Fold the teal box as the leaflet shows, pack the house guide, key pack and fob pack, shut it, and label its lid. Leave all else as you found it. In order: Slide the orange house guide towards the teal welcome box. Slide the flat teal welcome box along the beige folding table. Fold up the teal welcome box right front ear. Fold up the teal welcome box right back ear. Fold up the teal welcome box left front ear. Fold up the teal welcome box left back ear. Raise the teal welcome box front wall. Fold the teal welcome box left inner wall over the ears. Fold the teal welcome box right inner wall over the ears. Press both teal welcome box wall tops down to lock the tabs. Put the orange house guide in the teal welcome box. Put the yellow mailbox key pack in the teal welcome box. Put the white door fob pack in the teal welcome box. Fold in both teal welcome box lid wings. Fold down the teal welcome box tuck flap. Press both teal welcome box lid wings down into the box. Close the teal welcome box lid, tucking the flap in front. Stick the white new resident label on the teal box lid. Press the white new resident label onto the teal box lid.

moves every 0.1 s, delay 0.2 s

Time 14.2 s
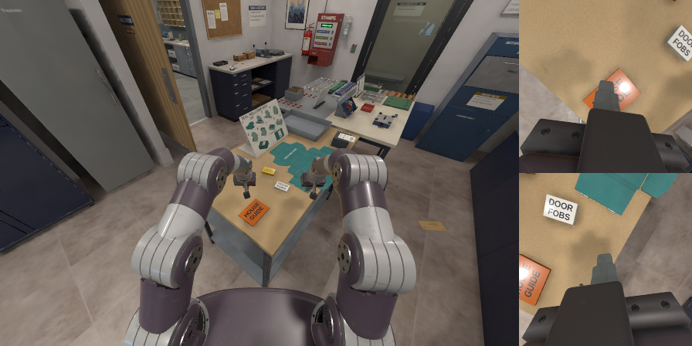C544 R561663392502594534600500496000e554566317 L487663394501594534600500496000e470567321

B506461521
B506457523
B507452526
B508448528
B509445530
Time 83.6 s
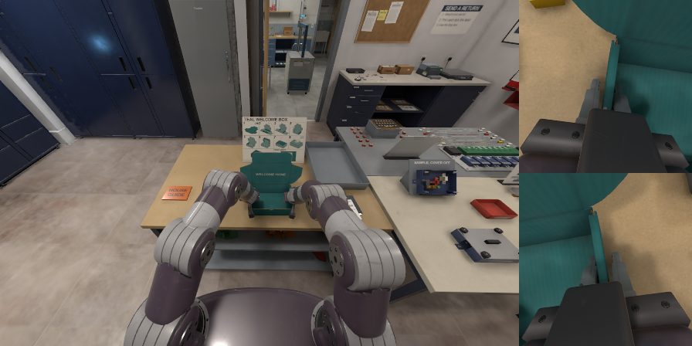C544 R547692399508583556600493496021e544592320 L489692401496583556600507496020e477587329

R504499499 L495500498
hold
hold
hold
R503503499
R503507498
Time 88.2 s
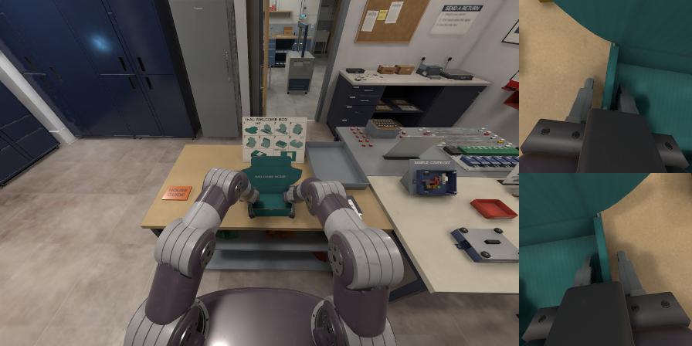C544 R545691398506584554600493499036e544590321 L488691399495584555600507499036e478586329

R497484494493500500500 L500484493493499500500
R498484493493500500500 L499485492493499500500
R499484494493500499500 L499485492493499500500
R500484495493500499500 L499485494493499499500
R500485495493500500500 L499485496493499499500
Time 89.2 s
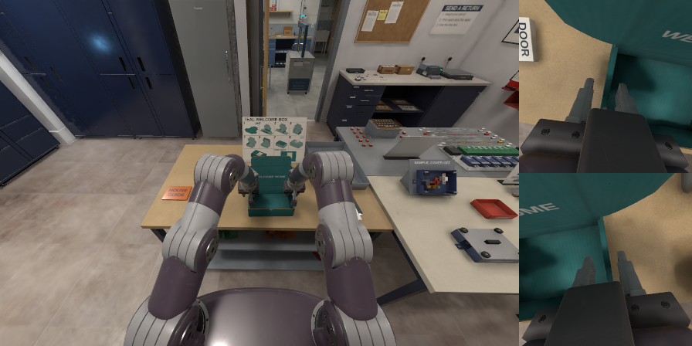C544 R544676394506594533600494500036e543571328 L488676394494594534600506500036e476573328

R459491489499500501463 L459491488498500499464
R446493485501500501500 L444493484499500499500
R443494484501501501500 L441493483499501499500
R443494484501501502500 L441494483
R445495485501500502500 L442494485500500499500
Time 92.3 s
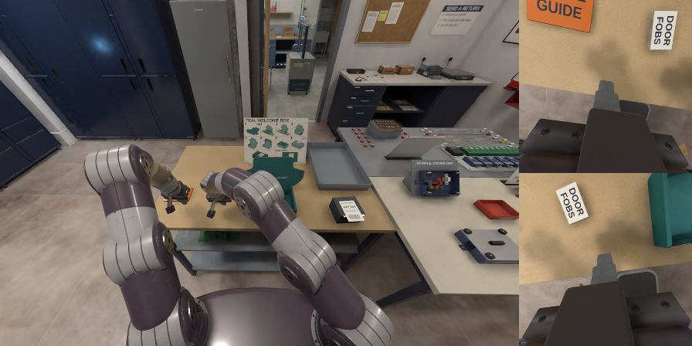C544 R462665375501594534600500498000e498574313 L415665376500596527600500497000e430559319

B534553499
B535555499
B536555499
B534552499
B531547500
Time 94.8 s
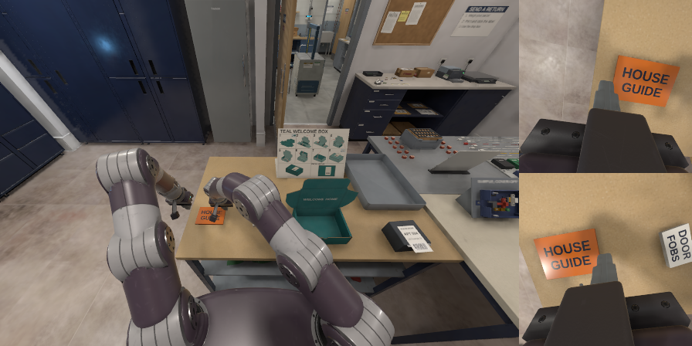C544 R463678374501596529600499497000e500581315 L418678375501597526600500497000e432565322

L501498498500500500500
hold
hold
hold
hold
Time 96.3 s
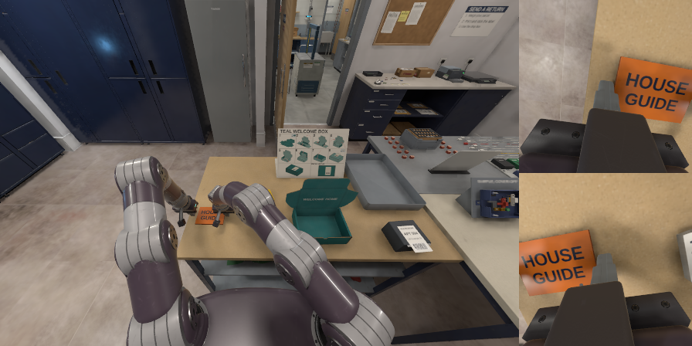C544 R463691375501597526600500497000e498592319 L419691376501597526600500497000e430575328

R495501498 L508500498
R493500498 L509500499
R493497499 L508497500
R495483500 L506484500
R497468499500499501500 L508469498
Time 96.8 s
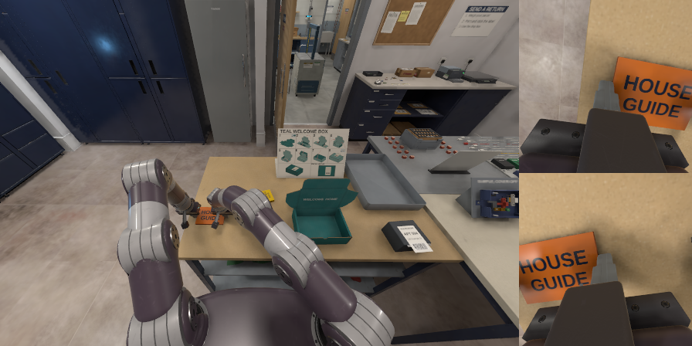C544 R461695376501597526600499496000e496598319 L421695376500597526600500497000e431578330

R508462494 L519464494
R520465490 L530467490
R526467489 L537470489
R529470490 L539473488
R534478488500499502500 L545480486
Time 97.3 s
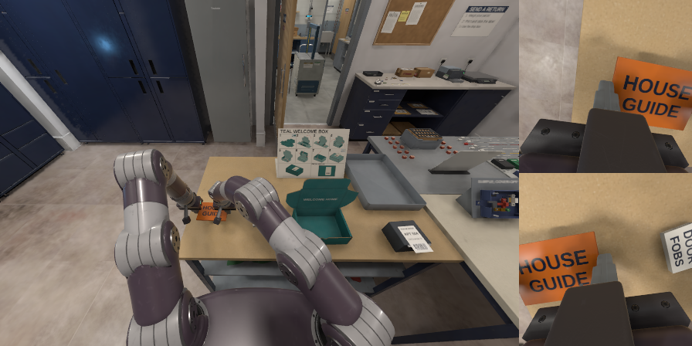C544 R467682373502596526600498497000e500585317 L428681374499597526600501498000e437567324

R541487485 L552489484500500498500
R545492483 L556493483
R546493484 L557493483
R547493484500499501500 L558493483
R547493483 L558493483500500499500
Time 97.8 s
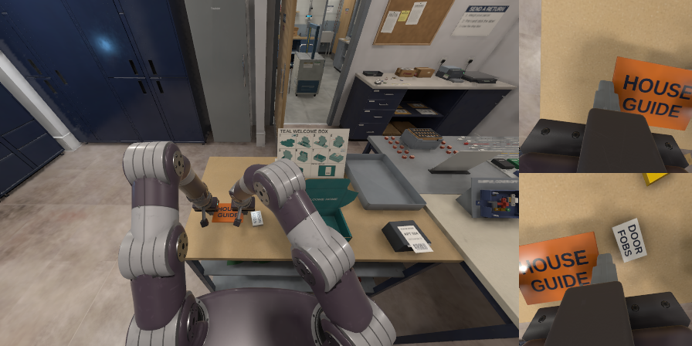C544 R489674366502596526600499497000e512567313 L449674365499597526600501498000e450557318

R547493483500499501500 L559494482
R547494483 L559496480501500498500
R547494483 L558497480
R546495484 L557497482501500497500
R546497490500499501500 L557498489e530502493
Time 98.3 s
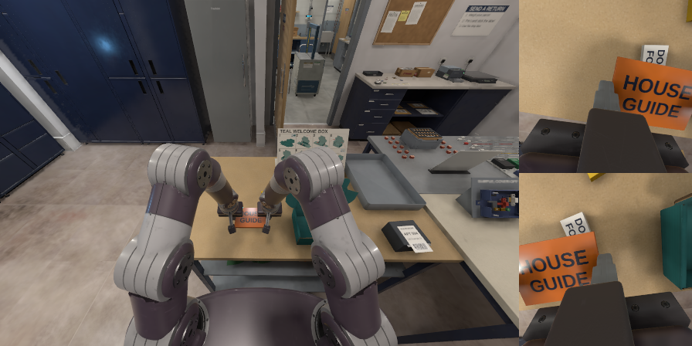C544 R513672358501596526600499498000e526557310 L473671358498597525600502499000e466554311

R547499497e516496501 L558499496e531504499
R546501500 L557500501
R544502501 L555499502501501497500
R534501499500499501500 L545498501
R522500499 L533498500
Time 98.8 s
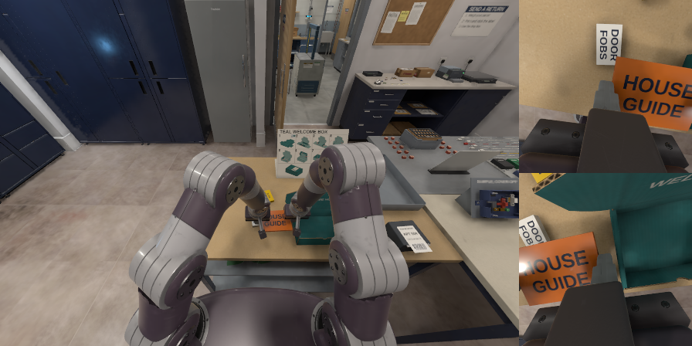C544 R541671354501596526600499499000e541553309 L501672353497597525600503501000e481557307

R515500498 L526498500
R514501498 L524498501
R514501499e512504498 L524498501e510505499
R522502500e512505496 L532498502
R534503498e525508495 L544498501501500497500
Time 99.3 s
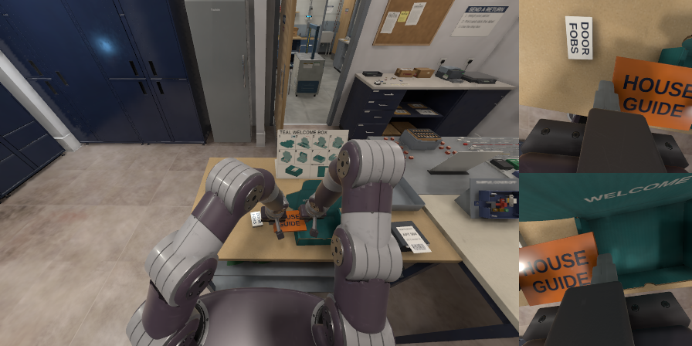C544 R555673355501596527600498500000e551554312 L515674353497597525600503501000e490562307

R548499499498499503500e535505498 L557494502
R558500498e541506498 L565495502
R563500496497498503500e542507496 L568496502
R557501496e536508496 L564498502501502495500
R537500499e525507498 L546498500
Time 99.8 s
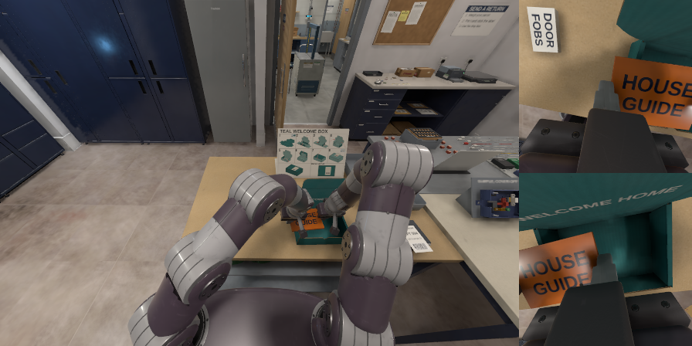C544 R576671355502596527600498501000e562553310 L537672353496597525600504503000e500567305

R514499499e512504499 L524497500
R499498498e503502500
Re501501501
Re501500501
Re500501501
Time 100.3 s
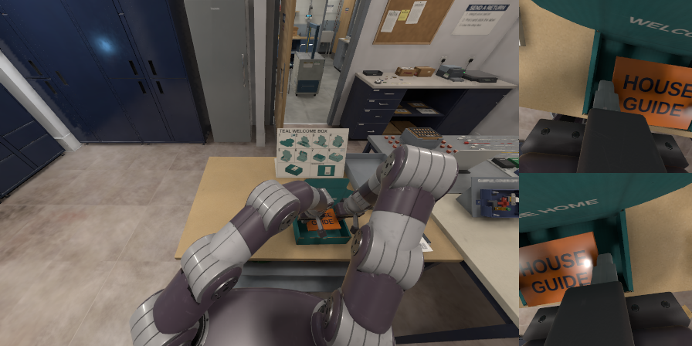C544 R590671355501596527600498501000e572555309 L550672353497597525600502502000e507574304

Re500501501
hold
hold
R495501499 L504499500
R498511502499500502500 L507509504
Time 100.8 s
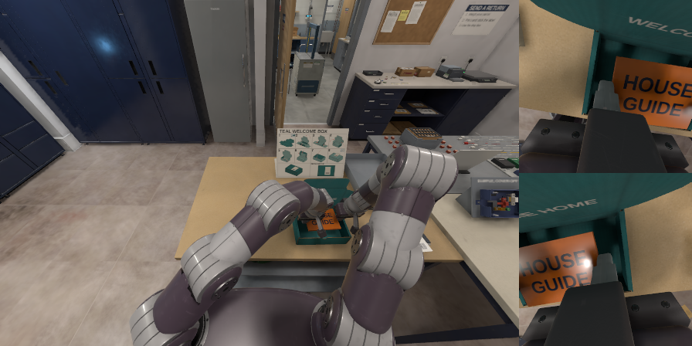C544 R590672355502596527600498501000e572556309 L550672353498597525600502502000e507575305

R500524505499501502500 L510522508501502498500
R499540504 L509538507
R497549501 L506547504
R495542498 L505540501
R495527496 L503525499
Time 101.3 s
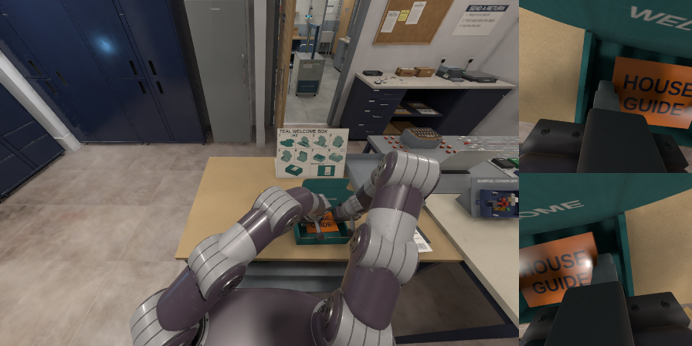C544 R592681358501596526600498500000e576563315 L552682356498597525600502501000e510583308

R498512496 L500510498
R502504497 L496501499
R502501497 L496499500
hold
hold
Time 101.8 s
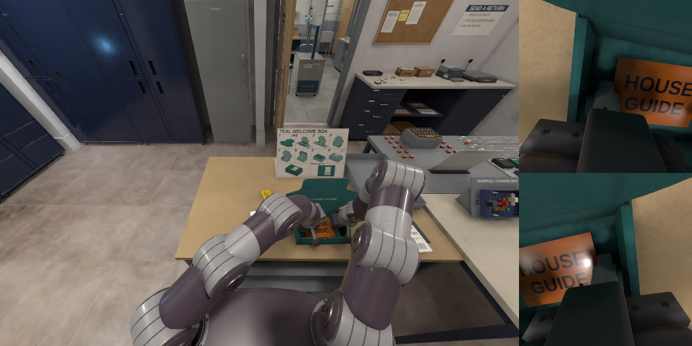C544 R593694357500597526600499500000e580574320 L551695356499597526600500501000e512591309

hold
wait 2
L498499499
L497499499
hold
hold
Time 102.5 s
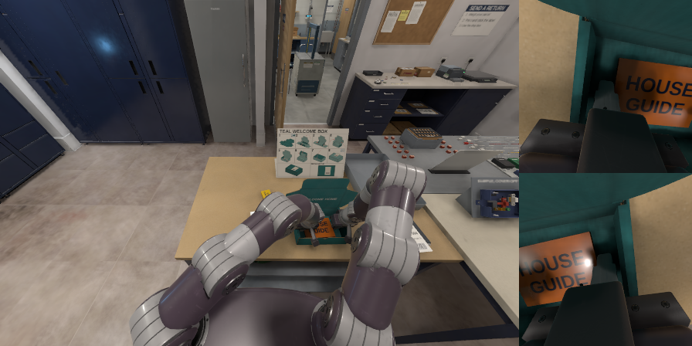C544 R593695357500597526600500500000e580574320 L551695356500597526600500500000e512590309

hold
R500494499501500495500 L499494499
R500486499501500490500 L499486499
R498470499500500486500 L498470499
R498459499500500485500 L498459498
R499465500499501490500 L498466499
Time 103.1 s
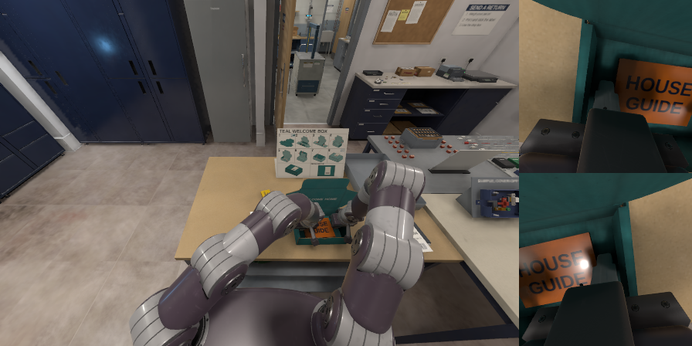C544 R593692357506596526600493500000e576572318 L550692356500597526600500500000e511588309

R500479499497501497500 L499479499
R502488499495501500500 L500486500
R501490499495501501500 L501487501
R498488498495501501500 L499486499
R496487497496501501500 L498486498
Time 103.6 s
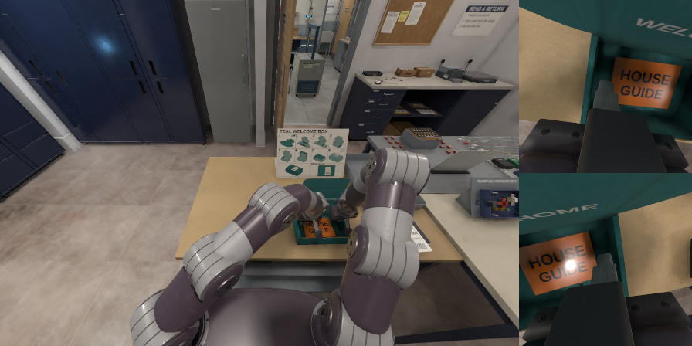C544 R594678358520595523598479500000e570561315 L550678356500597526600500500000e508579307

R497486498496501501500 L498486498
R489487496497500503500 L488489501499499500540
R472488489499500505500 L468495507499498500540
R457488483502501505500 L450498512499497500540
R450487480503501506500 L443499514499496500535
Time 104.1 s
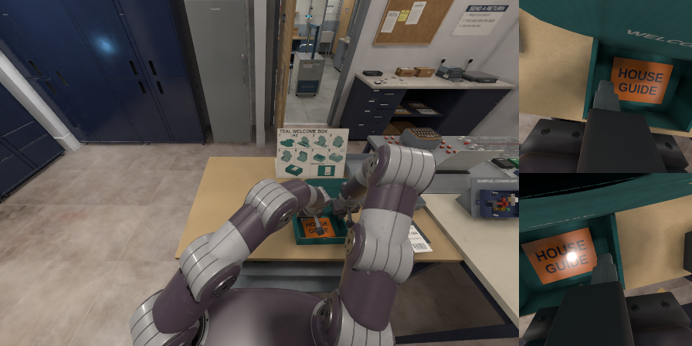C544 R591671357517597515598483500000e567557313 L549672356500597526600500501009e506574306

R449487479502500506500 L443499516499496500500
R451488479502500506500 L445499518499496500500
R451489479502501507500 L446498519499496501500
R451489479502501507500 L447497521499496501500
R459491482501501506500 L446497522499497501500
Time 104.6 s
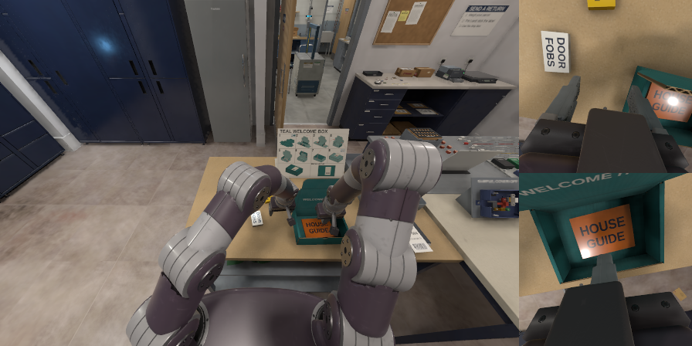C544 R568665348508598519600492499000e557547304 L522671365499597523600499507074e492567312

R477495490 L447496524499497500500
R492498497 L448496525499496500500
L449496527499496501500
L449496528500496501500
L449495527500496500500
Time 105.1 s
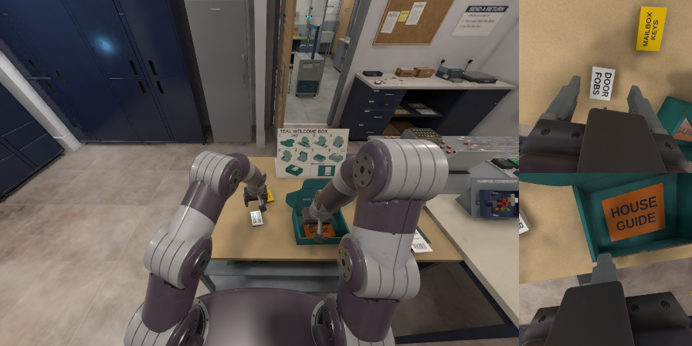C544 R553662342501598521600499497000e550543298 L495670377498598521599499513074e477565319

L449495527499496500500
L449494528499496501500
L450495528499496501500
L450495527500497501500
L450496526500497500500
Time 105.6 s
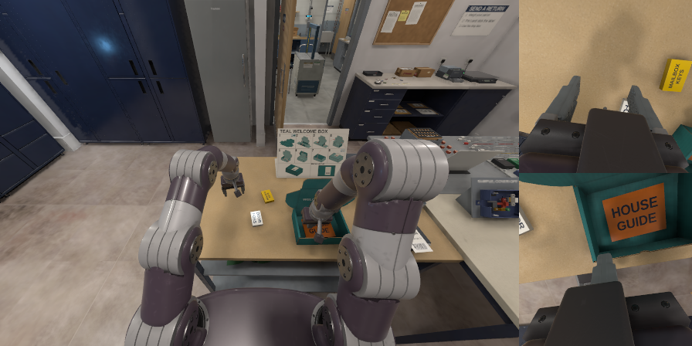C544 R553662342501598521600500497000e550543298 L468668392497598518598499520074e463569327

L449495526500496500500
L458496521499497501500
L478498510500498501500
L495499502
L501498499
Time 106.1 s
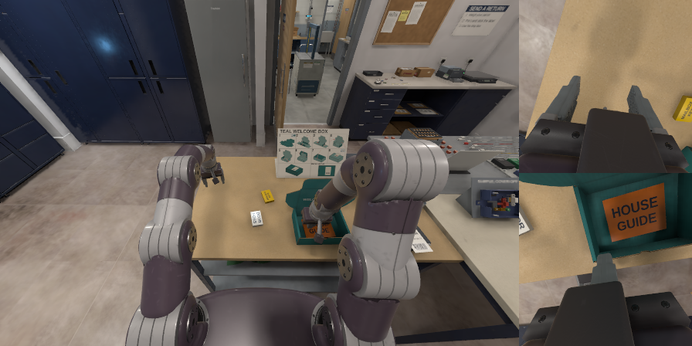C544 R553662341501598521600500497000e550543297 L443666406496599516597500526074e450579334

hold
hold
hold
R499500499 L501500500
R499500499
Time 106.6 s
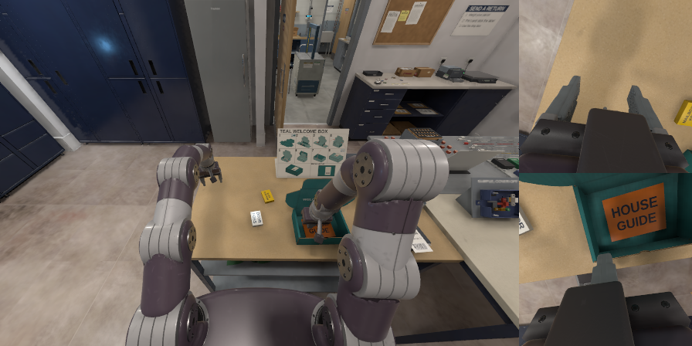C544 R553662341501598521600500497000e550543298 L442666407495598517596500527074e449580334

hold
hold
R500499499 B500498500
B500490500
B500479501
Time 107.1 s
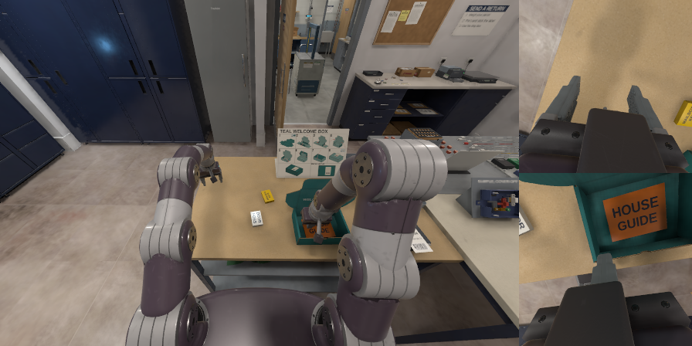C544 R552662341501598521600500497000e550543298 L442666407495598517596500527074e449580334

B500467502
L506497499 B499456502
R504500499 B499447502
B499440502
B499435502
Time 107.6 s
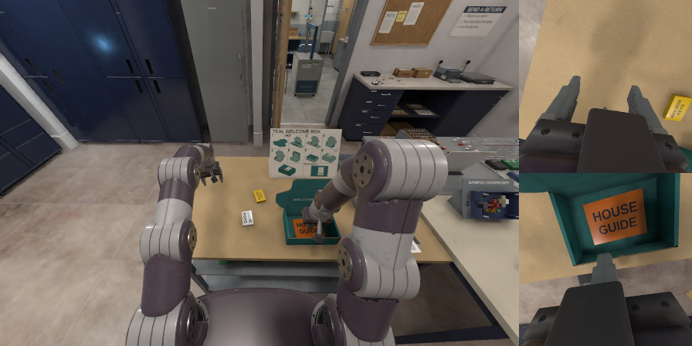C544 R553662341501598520600499497000e549543298 L443666407495598517596500527074e448580334

B499433502
B499434502
B500436503
B500441503
B499448502
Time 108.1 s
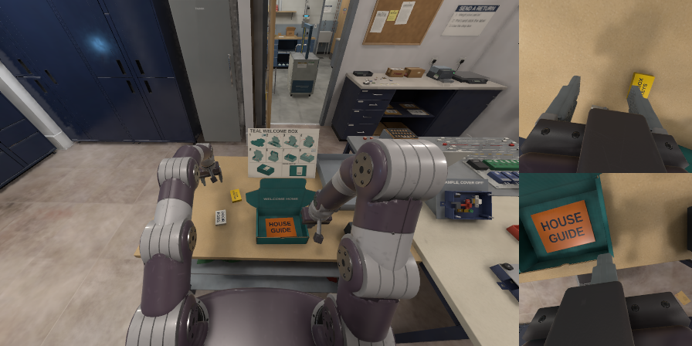C544 R552662342501598521600500497000e550543298 L442666407495598517596500527074e449580334

B499457501
B500467501
B500478501
B500490500
hold
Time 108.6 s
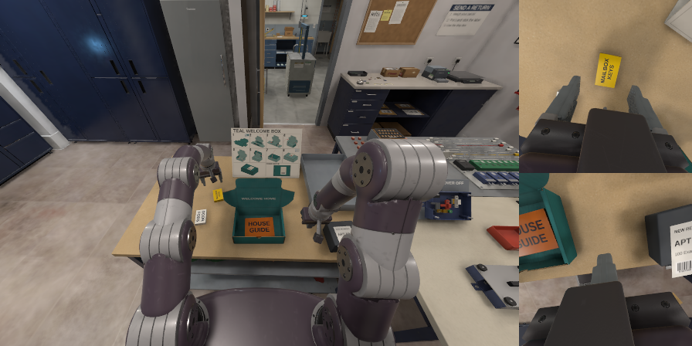C544 R552662342501598521600500497000e547543298 L441666407495598517596500527074e446580335

hold
hold
R501499499501500500500
R502500499
hold
